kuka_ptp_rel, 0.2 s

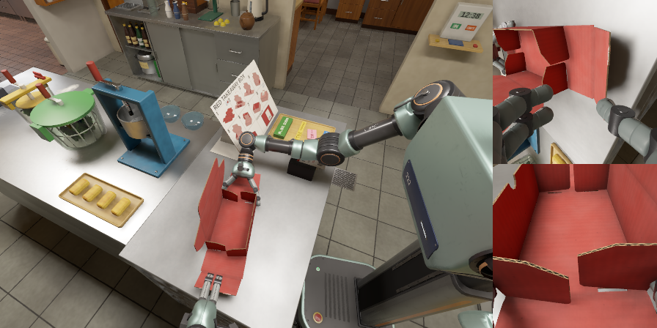R joints 34 8 53 67 -93 -6, 584 -111 25, -1 87 -50, 100 1 1, 126, tips 0 -77 144, 12 80 143, -12 75 146. L joints 30 23 81 67 -102 -82, 575 230 120, 11 -70 -71, 9 72 -69, 40, tips 0 29 145, 12 -28 146, -12 -28 146. Torso joints 737. Base. Camera 451 344 796, 14 -63 -76, -98 -20 -1

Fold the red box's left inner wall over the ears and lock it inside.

R: PTP_REL {A1 0.01, A2 0.00, A3 -0.06, A4 0.00, A5 0.01, A6 -0.04}
R: GRIP(121.9)
L: PTP_REL {A1 -1.15, A2 -0.92, A3 -4.87, A4 -1.69, A5 3.00, A6 -5.24}
L: GRIP(17.6)
L: SET_thumb({thumb_x 0.0, thumb_y -8.0, thumb_z 0.0})
L: SET_index({index_x 0.0, index_y 7.5, index_z 0.0})
L: SET_middle({middle_x 0.0, middle_y 8.0, middle_z 0.0})
